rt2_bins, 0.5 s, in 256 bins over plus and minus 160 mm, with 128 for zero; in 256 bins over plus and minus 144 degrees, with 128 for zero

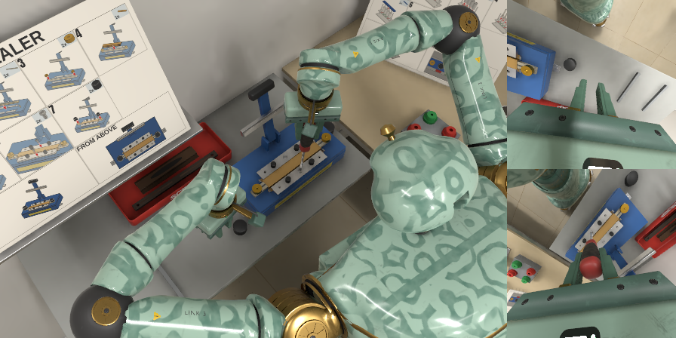R 411 -26 236, 0 0 -100, 51 86 0, 29. L 359 231 141, 0 0 -100, -28 96 0, 19. Base. Camera 1 392 1096, 41 -27 -87, -55 -83 1

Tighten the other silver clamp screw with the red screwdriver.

0 128 128 124 128 128 129 254 128 128 128 128 128 128 210 128 128 128
